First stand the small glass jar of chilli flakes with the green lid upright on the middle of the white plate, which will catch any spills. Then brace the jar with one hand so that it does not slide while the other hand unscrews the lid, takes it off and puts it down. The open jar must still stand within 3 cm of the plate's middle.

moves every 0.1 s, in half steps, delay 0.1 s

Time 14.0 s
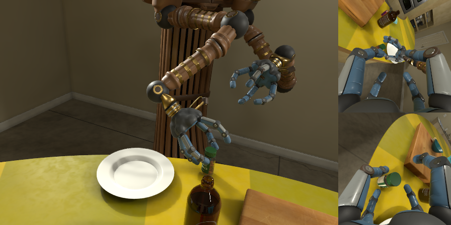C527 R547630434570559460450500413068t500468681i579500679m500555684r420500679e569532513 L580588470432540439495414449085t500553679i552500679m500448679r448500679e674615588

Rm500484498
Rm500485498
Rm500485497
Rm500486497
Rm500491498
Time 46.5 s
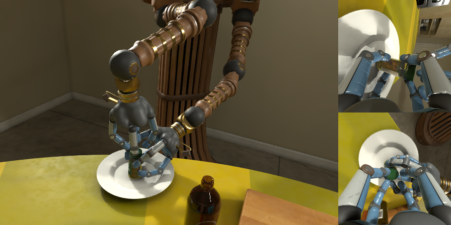C527 R482621424510599513599488508039t500470678i529504678m498528678r471497678e534521497 L482641423428540444519434427052t500534678i533505677m496463677r464502678e589590549

R501500509499534502500r499502500 Lt499489495
R502500507500532500500 Lt499489495
R502500505498520499500 Lt499489495
Lt499489495
R501498503 Lt499489495
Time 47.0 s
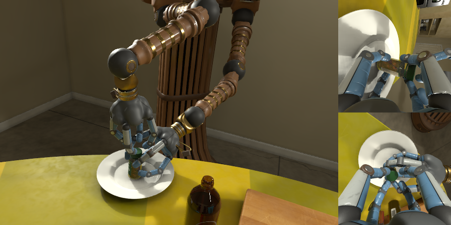C527 R482622425513599509598489482041t500470679i530500679m500530678r470500678e536521497 L482641423428540444519434427052t500534678i533505677m496463677r464502678e589590549

Lt499489495m513510495
Rt500498500i497500500m500502500r497500499 Lt499489495
Lt499489495
Lt499489495
Ri496500500r495500501 Lt499489495
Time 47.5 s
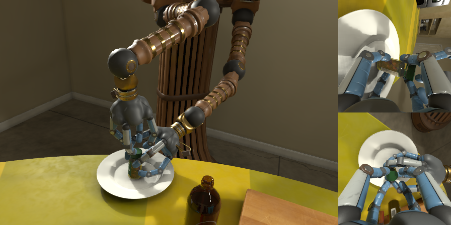C527 R482622425513599509598489483044t500468679i528500679m499531678r468500678e536521497 L482641423428540444519434427052t500534678i533505677m496463677r464502678e589590549

Rr494500501 Lt499489495
Lt499489495
Rr496500500 Lt499489495
Rr498500500 Lt499489495
Lt499489495
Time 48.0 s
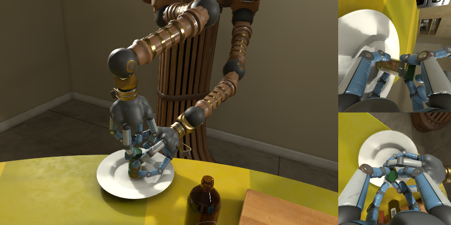C527 R482622425513599509598489483045t500468679i525500679m499532679r461500678e536521497 L482641423428540444519434427052t500534678i533505677m496463677r464502678e589590549

Lt499489495
Lt499489495m513510496
Lt499489495
Lt499489495
R501500503 Lt499489495
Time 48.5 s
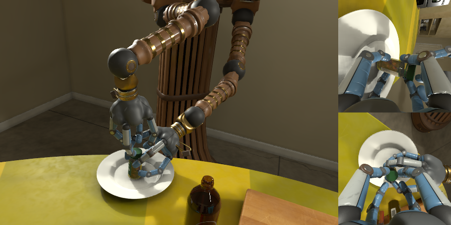C527 R482622425513599509598489483045t500468679i525500679m499532679r461500678e536521497 L482641423428540444519434427052t500534678i533505677m496463677r464502678e589590549

R502508501 Lt499489495
R503518499502498501500 Lt499489495r517507492
R503520499 Lt499489495
R502518501e489514496 Lt499489495
R501516503i500499500 Lt499489495
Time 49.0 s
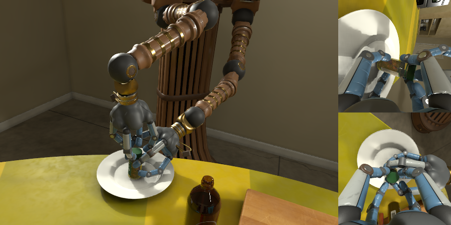C527 R482625425513599510598489484044t500468679i525501679m501531678r461500678e535524497 L482642423427540444520434427052t500534678i533505677m496463677r463502678e589590549

R503516503 Lt499489495
Rm498502501 Lt499489495
Ri502496500 Lt499489494
Ri503494500 Lt499488494
Ri504493501 Lt499488494
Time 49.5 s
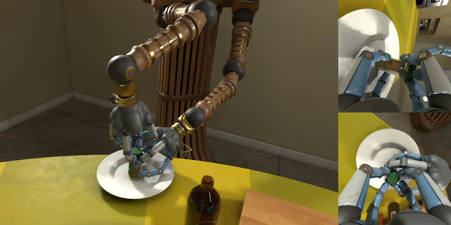C527 R482626425514599510598488484042t500468678i524502678m503529677r461500678e534524496 L482642424427539444520434428052t500535678i533506677m496464677r464502677e589591549

R501508503i504491501 Lt499488495r517507493
R501496503i505491502 Lt499488495
R499482504499498502500i505491503 Lt499488495
R500468506490490505500i504494503 Lt499488495i490486496
R503460510479482509500i501502500 Lt499488495
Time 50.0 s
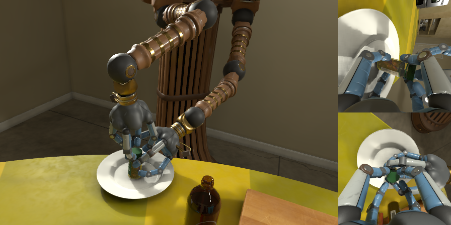C527 R482624424513599510598489485043t500468679i526494680m501530678r461500678e534523496 L482642423427540444520434428052t500535678i533506677m496464677r463502678e589590549

R506462513474478514500i498506499e558458528 Lt499488494
R502470511475478514500e550464527 Lt499488494
R500484506486486510500i498503499 Lt499488494
R499494502 Lt499489495
R500498500499500502500 Lt499489495
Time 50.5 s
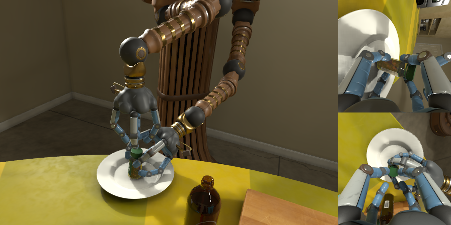C527 R482617426504600493600496503045t500468679i525500679m500532679r461500678e547513503 L482641423427540444519434427051t500534678i533505677m496463677r464502677e588590549

Lt499489495
R503498503i509500499r497500500 Lt499489495
Lt499489495
Ri521500506 Lt499489495
Ri521500506 Lt499488495
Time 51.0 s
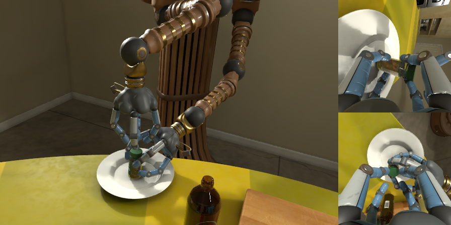C527 R482617426503600493600497503045t500468679i532500678m500532679r459500678e548513504 L482641423428540444519434427052t500534678i533505676m496463677r464502677e588590549

Ri521500505 Lt499488495
Ri522500503 Lt499489495
Ri522500503 Lt499488495
Ri522500502 Lt499488495
Ri522500502 Lt499488495
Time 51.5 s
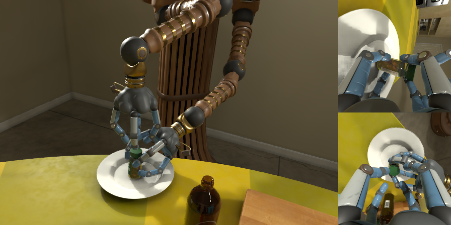C527 R482616425503600492600497503045t500468679i548500683m500532679r458500678e548513504 L482642424427540444519433428052t500534678i533505676m496463677r464502677e589590549

Ri522500502 Lt499488495
Ri522500502 Lt499488494
Ri522500501 Lt499488494
Ri522500501 Lt499488494
R500502506i522500501 Lt499488495
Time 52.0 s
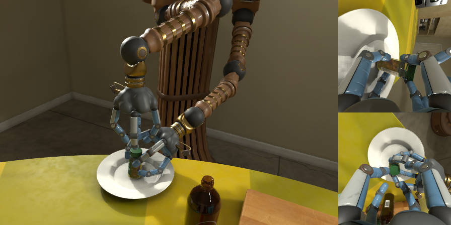C527 R482616425503600492600497503045t500467679i553500683m500532679r458500678e548513504 L482642424427539443519432429052t500534678i533505676m496464677r464501677e589591549

R500496504i522500501 Lt499488495
R502490501i522500501 Lt499489495
R502488501i522500500 Lt499488494
R501486503i522500499 Lt499488494
Ri522500497 Lt499488494
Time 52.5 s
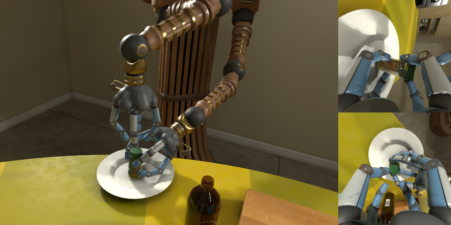C527 R482614425503600493600497503045t500467679i573500684m500532679r458500678e547512504 L482642423427539444519433428052t500535678i533505676m496463677r464502677e589590549

Ri522500496 Lt499489495
R501498503i522500495 Lt499489495
Ri520500494 Lt499489495
R501500503i515500496 Lt499489495
R500514504i511500497 Lt499489495
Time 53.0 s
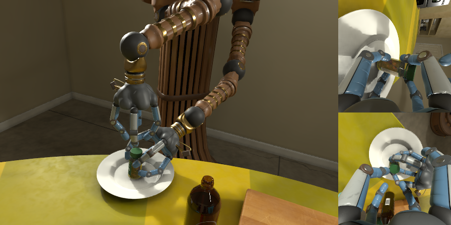C527 R482613424504600493600497503045t500467679i607500678m500532679r458500678e548511504 L482642423428540444519434427052t500534678i533505676m496463677r464502677e588590549

R502528507i508500498 Lt499489495
R502538507i507500498e492518493 Lt499488495
R502540507e492518493 Lt499489495
R502536507498500499500e493524491 Lt499488495
R502530505e495526492 Lt499488495
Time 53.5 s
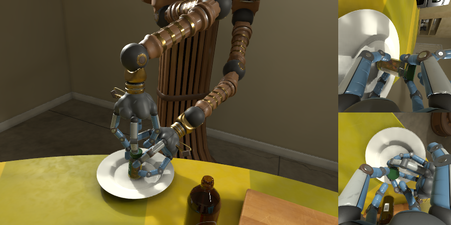C527 R482622426504600493600497503045t500467679i619500675m500532679r458500678e547514503 L482642423428540444519434427052t500534678i533505676m496463677r464502677e589590549

R501524503 Lt499488495
R502516501 Lt499488495
R501508503 Lt499488495
Lt499489495
Lt499489495
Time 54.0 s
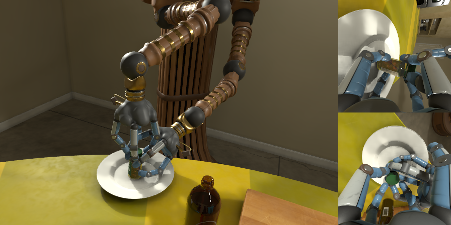C527 R482627426504600492600496503045t500467679i619500674m500532679r458500678e547518502 L482641423427540444519434427052t500534678i533505676m496463677r464502677e589590549

Lt499488494
Rt500512500m500491500r509500501 Lt499488494
Rt500513502 Lt499488495
Rt500513501m500491500r509500501 Lt499489495
Rt500514500m500491500r510500500 Lt499488495
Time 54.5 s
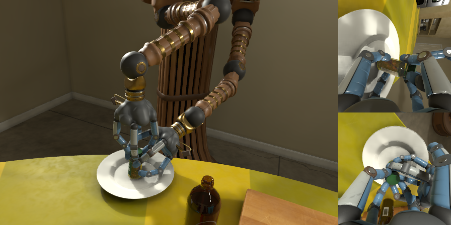C527 R482627426504600492600497503034t500475681i619500674m500528680r464500680e547518502 L482641423427540444519434427051t500534678i533505676m496463677r464502677e589590549

Rt500514499m499491500r512501499 Lt499488494
R504504501501500498500t500515498m499491500r513500498 Lt499488494
R506506502t500524491m498491500r516499495 Lt499488494
Rt500532482m497491500r520498491 Lt499489495
Rt500530482m496488498r520495491
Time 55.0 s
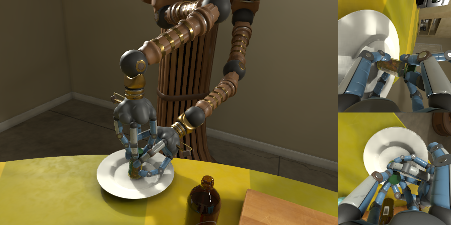C527 R482626426504600492600496503033t500481685i619500674m501534686r467503682e547518502 L483641423428540444520434427051t500534677i534505677m496463677r465502677e589590549

Lt499489495r514504494
Lt499490495i488487496m515510496r510500496
Lt500491497i486496495m506513496r511493496
R500502500 L494508511
hold
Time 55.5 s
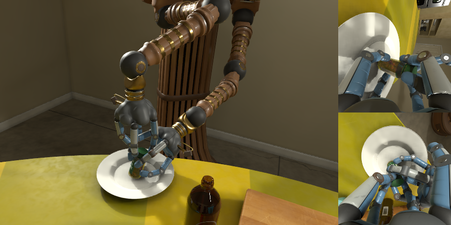C527 R483627426505600492600495503031t500494678i619500674m500544690r479496677e547518502 L483642423428541444520435427049t500532677i533504677m493464676r470505676e589590549

Rt500491502r490506503
Rt500484504r485510504
Rt500483504r485514504 Lt500490496i486494495m508512496r511497496
R499500502t500484503r484515503
Rt500495499m496485496r491512501 L505504510
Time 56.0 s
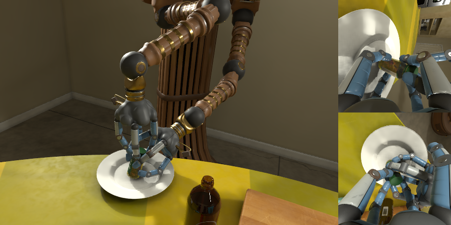C527 R483627426505600493600495503036t500479681i619500674m501535688r468504680e547518502 L482642423428541444519435427047t500532678i531507676m493465676r469501677e588590549

Rt500511493m496488497r501500500 Lt500490496i487493495m507513495r514499493
Rt500513497r505496500
Rm496488497r506494499
Rt500512500m496487497
Rt500512499r507494498
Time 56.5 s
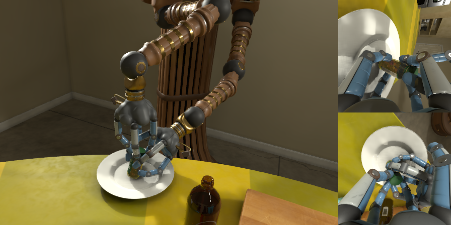C527 R483627426505600493600495503034t500482680i619500674m501536689r470502680e547518502 L482642423428541444519435427046t500531678i531507676m493465676r469500677e588590549

Rt500513498r509493498
Rt500516494r510493498
Rt500516490r507497498
Rt500509492r502503499
hold
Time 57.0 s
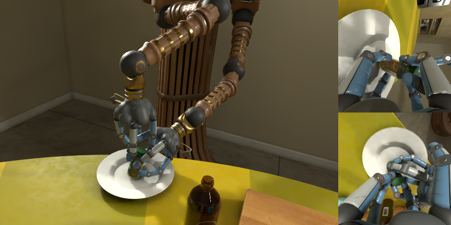C527 R482627426504600493600496503033t500490681i619500674m501542691r479494677e547518502 L483642423428541444520435427046t500531677i531507676m492465676r469501677e589590549

hold
Rt500498500r490508503
Rt500497500r485513504
Rt500497500r485515503
Rt500500498r488513501
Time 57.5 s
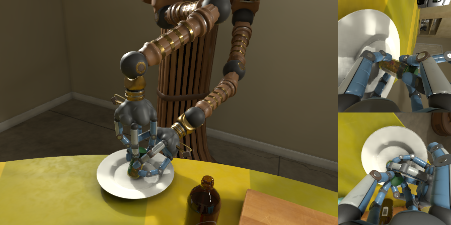C527 R483627426505600493600495503034t500484680i619500674m501538690r469504680e547518502 L482642423427541444519435427046t500531678i531507676m493465676r469500677e589590549

Rt500505497m496485496r500499500
Rt500509497m496486497r505495500
hold
Rt500504500r506495499
Rt500506499
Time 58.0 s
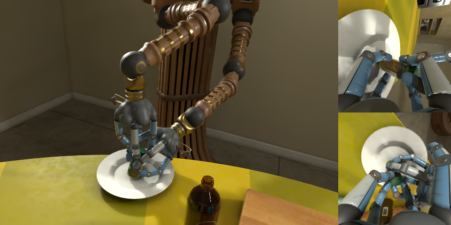C527 R483627426505600493600496503033t500486680i619500674m501539690r470503680e547518502 L483642423428541444519435427046t500531678i531507676m492465676r469500677e588590549

Rt500508497r503497499
Rt500510495r504496498
Rt500512493r506496498
Rt500512491r506497497
hold
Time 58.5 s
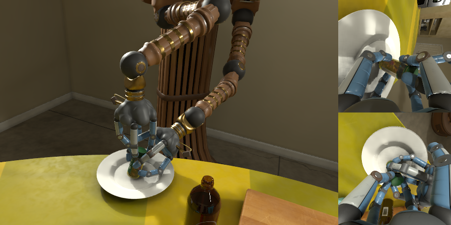C527 R483627426505600493600496503033t500487680i619500674m501540691r474498678e547518502 L483642423428541444519435427046t500531677i531507676m492465676r469500677e588590549

hold
hold
hold
hold
Rt500497501m499496499r493500500
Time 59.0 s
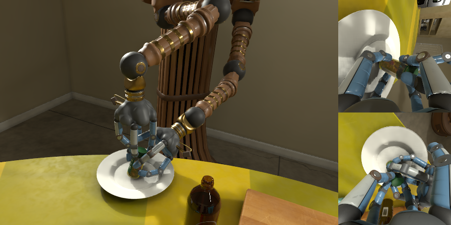C527 R483627426505600493600495503033t500488678i619500674m501540691r476497677e547518502 L483642423427541444519435427046t500531677i531507676m492465676r469501677e589590549

Rt500488499m500509500r491501499
Rt500488499m499509500r491503499
Rt500487498m498509500r490503499
Rt500486498m499509499r486502502
Rt500481501m499509499
